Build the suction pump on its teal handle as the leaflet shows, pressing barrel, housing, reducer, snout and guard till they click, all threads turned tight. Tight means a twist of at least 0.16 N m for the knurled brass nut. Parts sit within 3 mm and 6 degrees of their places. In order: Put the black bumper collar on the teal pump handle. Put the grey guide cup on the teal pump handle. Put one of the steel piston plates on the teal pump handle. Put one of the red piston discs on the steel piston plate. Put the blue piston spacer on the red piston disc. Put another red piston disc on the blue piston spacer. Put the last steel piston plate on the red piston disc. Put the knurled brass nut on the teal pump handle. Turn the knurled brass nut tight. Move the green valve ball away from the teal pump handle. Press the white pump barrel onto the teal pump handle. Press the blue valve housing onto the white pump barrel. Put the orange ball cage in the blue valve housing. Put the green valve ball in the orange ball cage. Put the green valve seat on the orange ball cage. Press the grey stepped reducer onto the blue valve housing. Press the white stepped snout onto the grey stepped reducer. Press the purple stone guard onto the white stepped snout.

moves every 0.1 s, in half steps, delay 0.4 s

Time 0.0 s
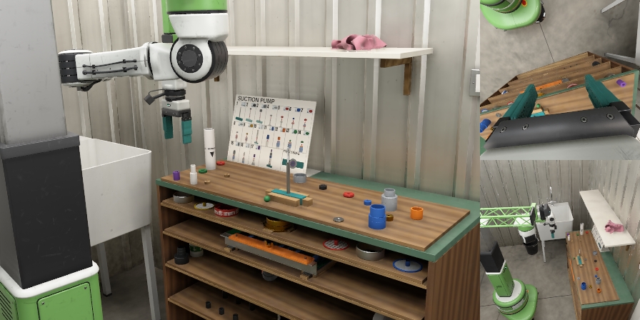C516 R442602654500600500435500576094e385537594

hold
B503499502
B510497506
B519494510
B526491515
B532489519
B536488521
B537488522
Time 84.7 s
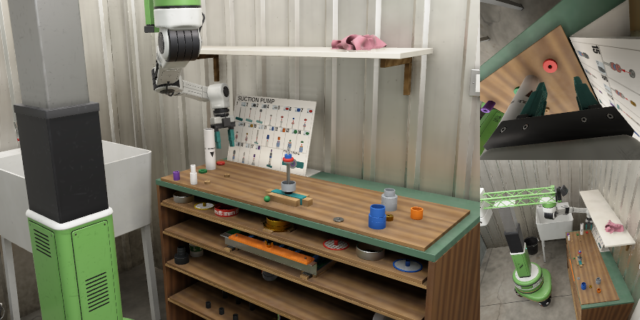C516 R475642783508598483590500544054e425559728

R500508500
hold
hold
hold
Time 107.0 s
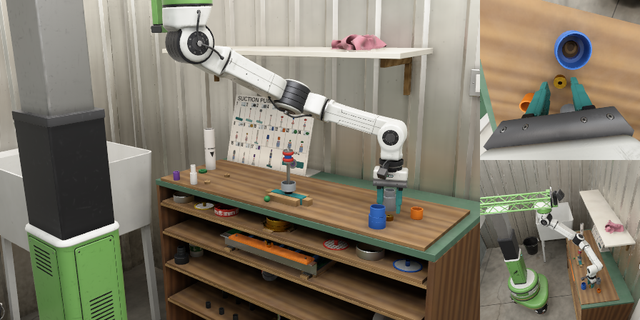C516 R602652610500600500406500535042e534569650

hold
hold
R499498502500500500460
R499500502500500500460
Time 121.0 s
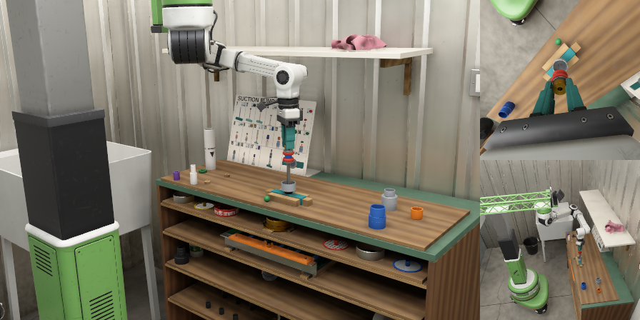C516 R532612661500600500488500599025e468537711

R500500500500612500500e512474500
R500500500500612500500
R501500498500610500500e513472501
R501500498500610500500
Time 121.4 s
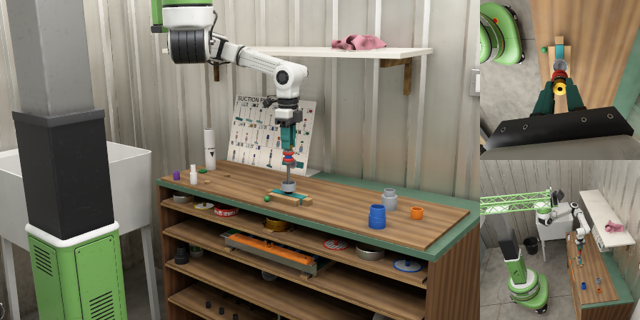C516 R532612661500600500562500578025e471531712

R500500500500612500500
R500500500498612499500e508480498
R500500500498612499500
R501500498500610500500e513474498
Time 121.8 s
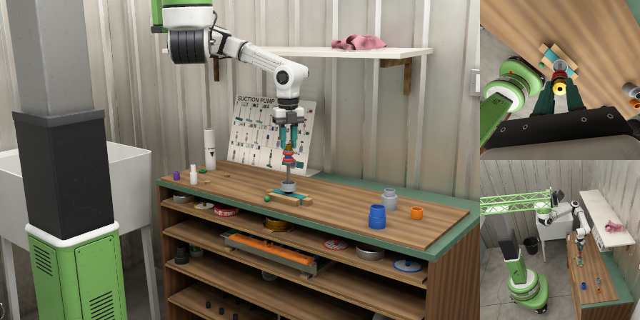C516 R532612661499600500600501510025e473525712

R501500498500610500500
R501500498500612500500
R500500500498612499500e506484497
R500500500498612499500
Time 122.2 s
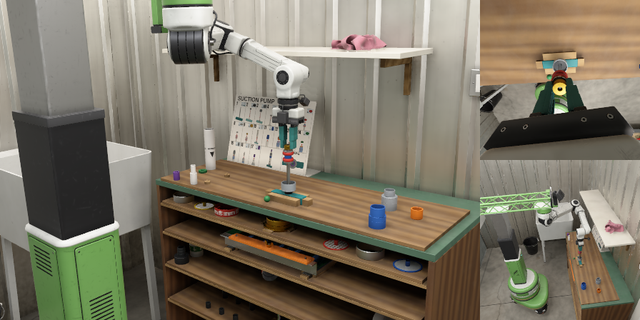C516 R532612661499600500576500435025e475521711

R500500500500588500500
R500498500500544500500
hold
hold
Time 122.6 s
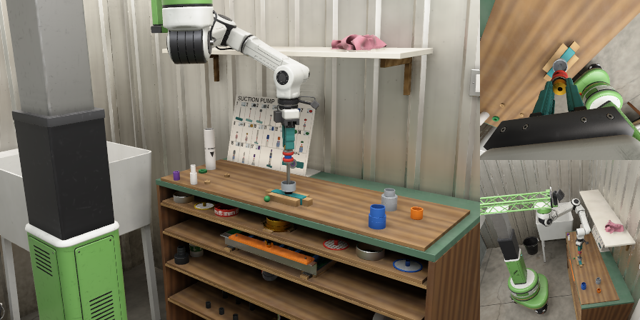C516 R532612661499600500506500400025e477517710

R500498500500500500510
hold
hold
hold
R500500500500492500500
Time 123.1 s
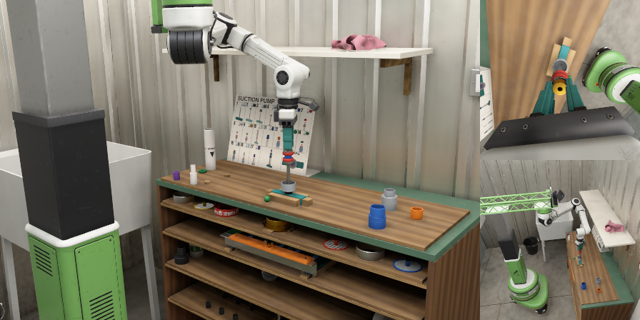C516 R532612661499600500477500403025e478515710

R501500498500456500500e499500502
R501500498500416500500
R500500500500394500500
R498500499500388500500e489520503
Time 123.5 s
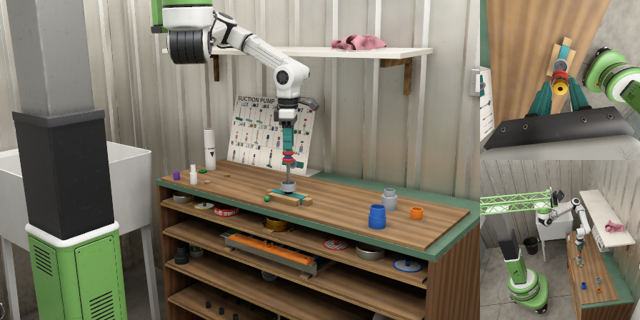C516 R532612661499600500477500403035e478515710

R498500499500388500500
R500500500500390500500e492514502
R500500500500390500500
R500498500502388501500
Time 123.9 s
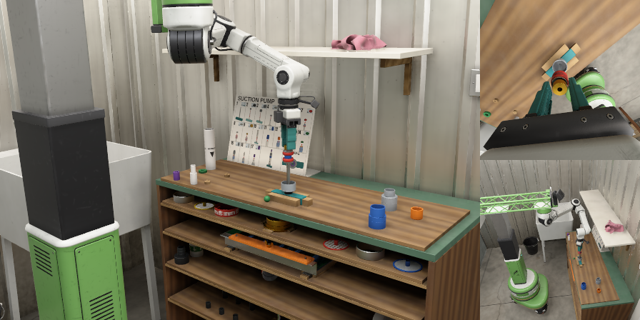C516 R532612661499600500536500407035e477518711

R498498499502388501500
R500500500500390500500e489518503
R500500500500390500500
R500500500500388500500
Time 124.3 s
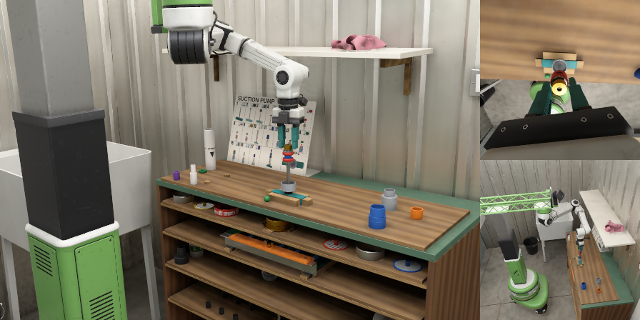C516 R532612661500600499592500461035e475521711

R501500498500388500500
R500500500500388500500e491522500
R500498500502390501500
R498500499502390501500
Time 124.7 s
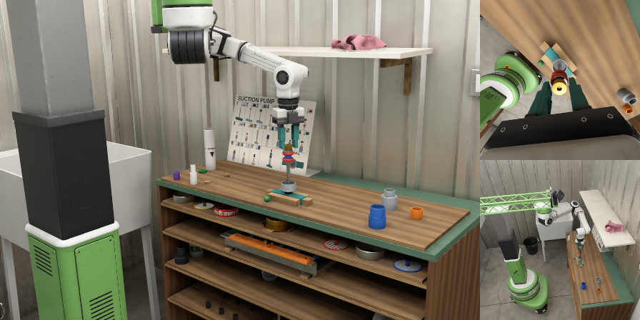C516 R532612661500600500592500539035e473526712

R498500499500388500500
R500500500500388500500e487530499
R500498500500390500500
R500500500500390500500
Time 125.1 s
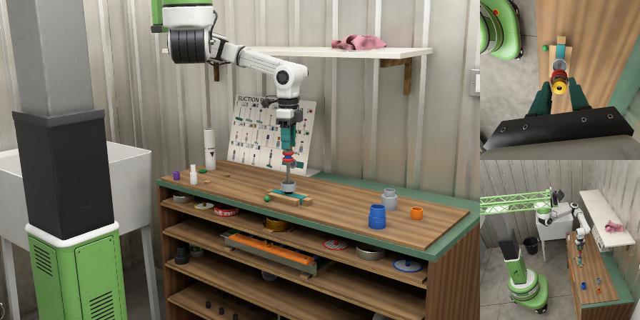C516 R532612661500600500536500593035e471531712

R498500499500388500500e490534494
R500500500500388500500
R501498498500390500500
R501500498500390500500e491536492
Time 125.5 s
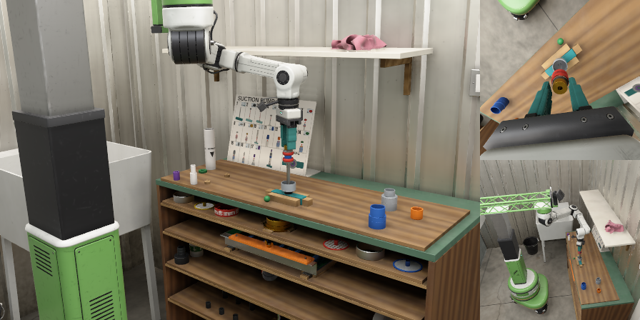C516 R532612661500600500458500591035e468538711

R500500500500388500500
R500500500502388501500
R498500499500390500500e494538487
R498500499500398500500
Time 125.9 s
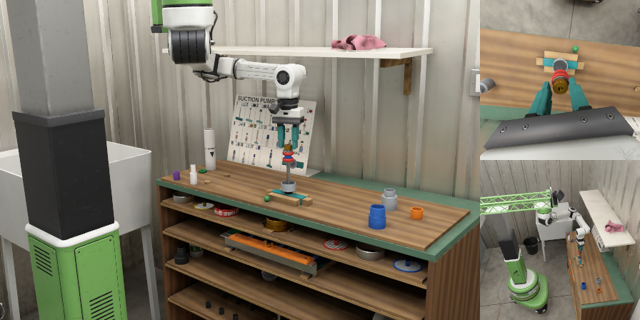C516 R532612661500600500406500533035e465546710

R500498500500434500500
R500498500500474500500
R500500500
hold
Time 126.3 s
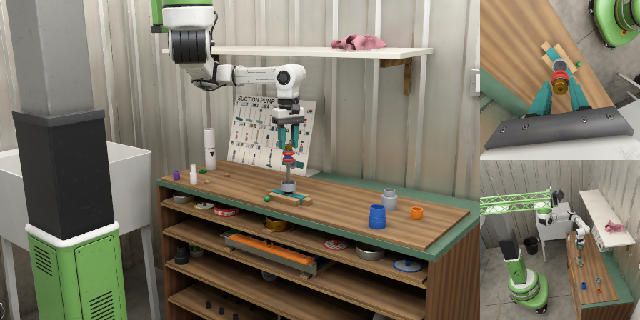C516 R532612661500600500406500465035e464554707

hold
hold
R500498500500500500465
hold
hold
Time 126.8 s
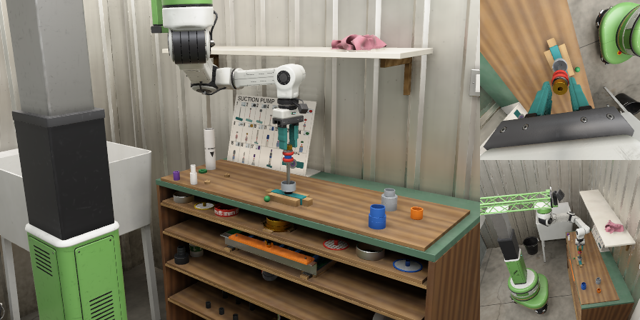C516 R532612661500600500421500439035e463557706

hold
hold
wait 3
R500500500500506500500
R500500500500544500500
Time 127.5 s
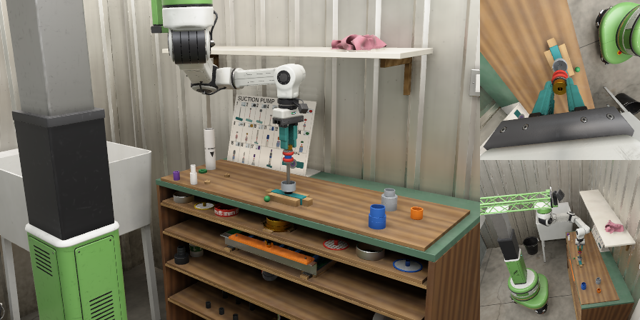C516 R532612661500600500421500439026e463557706

R500500500500586500500e509462512
R500500500500606500500
R500500500500610500500
R500500500501610498500e513458510
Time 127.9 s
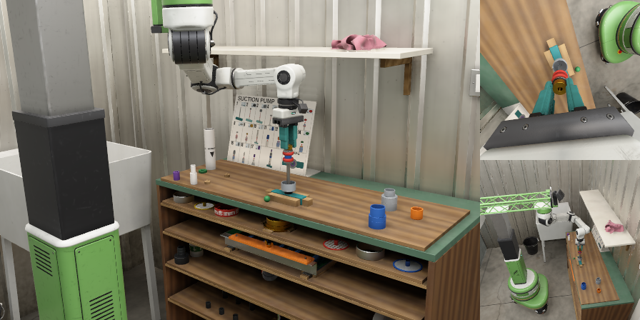C516 R532612661500600500418500443026e463557706

R500500500501612498500
R500500500500612500500
R501500498500610500500e515462506
R501500498500610500500
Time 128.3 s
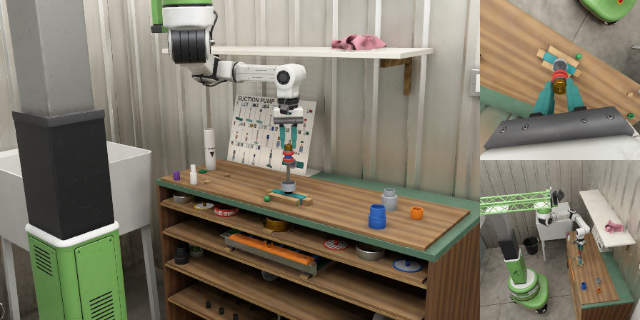C516 R532612661500600500401500514026e464550709

R501500498500612500500
R500500500500612500500e511466504
R500500500500612500500
R500500500500610500500e512468502
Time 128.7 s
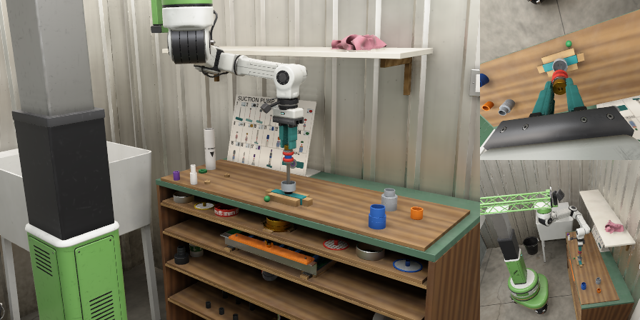C516 R532612661500600500441500581026e467541711

R501500498500610500500
R501500498500612500500e513472501
R501500498500612500500
R500500500500610500500e512472500
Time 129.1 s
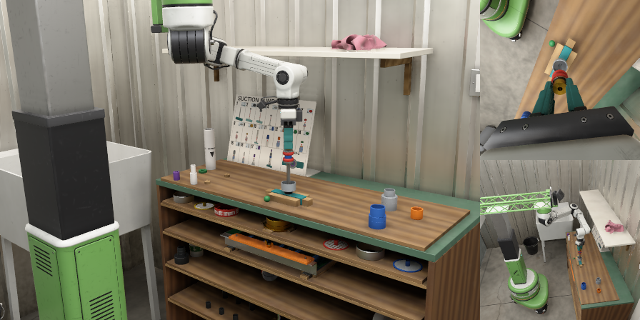C516 R532612661500600500517500599026e469534711

R500500500500610500500
R500500500498612499500e509472500
R501500498498612499500
R501500498500610500500
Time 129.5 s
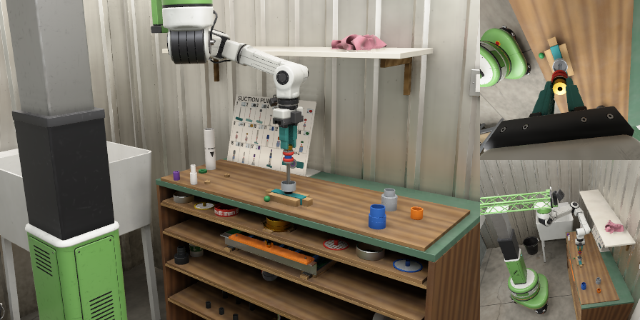C516 R532612661500600500583500556026e472529712

R501500498500610500500e510478499
R500500500500612500500
R500500500500612500500
R500500500500612500500e508482498
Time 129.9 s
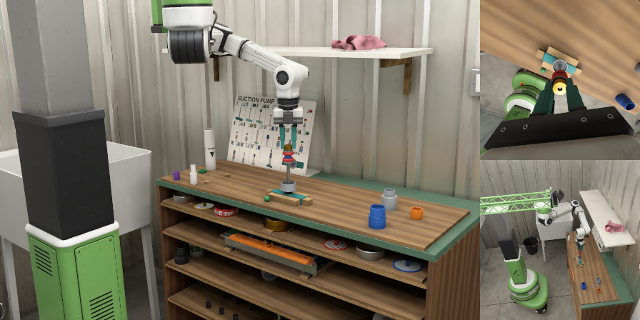C516 R532612661500600500598500480026e474523711

R501500498500610500500
R501500498500610500500e511480497
R500500500500604500500
R500500500500568500500
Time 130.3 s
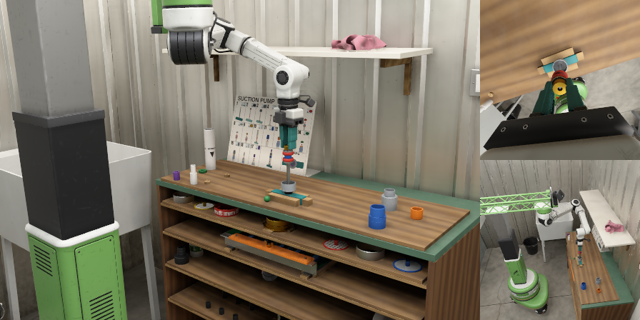C516 R532613661500600500554500416026e476519711

hold
R500500500500504500500
hold
hold
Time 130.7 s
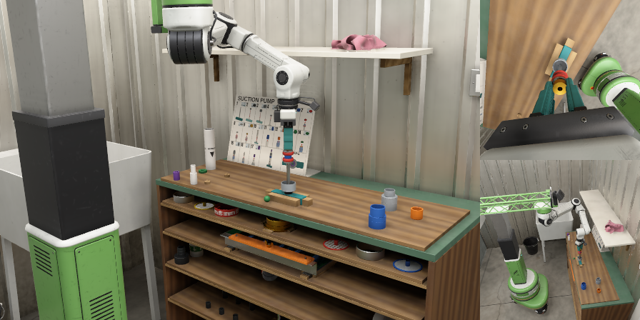C516 R532613661500600500483500402026e478515710

R500500500500500500510
R500500500500500500509
hold
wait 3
R500500500500476500500e500500500
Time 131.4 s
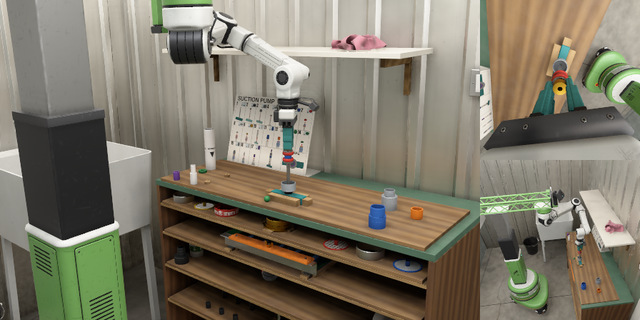C516 R532613661500600500478500403026e478515710

R500500500500434500500
R500498500500402500500e495514502
R501498498500390500500
R499500497500390500500e491514504
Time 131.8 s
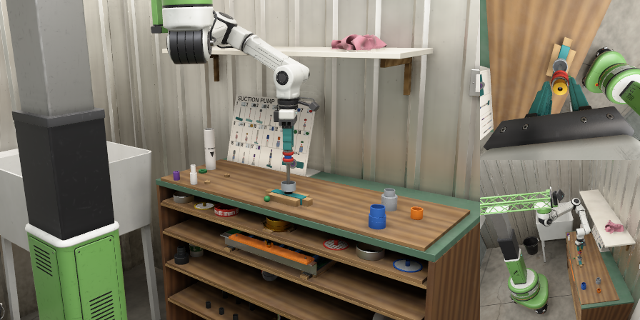C516 R532613661500600500479500402035e478515710

R498500499500390500500
R500498500500390500500
R500500500500388500500e489518503
R500500500500388500500
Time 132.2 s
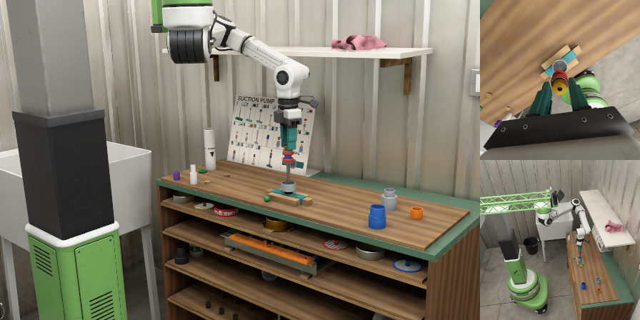C516 R532613661500600500546500411035e477518711

R500500500502390501500
R500500500502390501500e491520504
R498500499500388500500
R498498499500388500500
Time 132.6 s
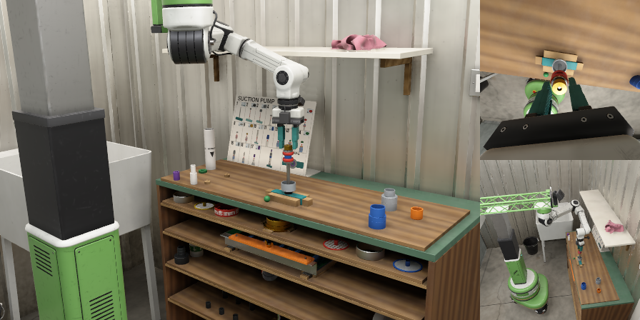C516 R532613661500600499596500471035e475522711

R500498500500390500500e488526500
R501500498500390500500
R500500500500388500500e491522500
R500500500500388500500
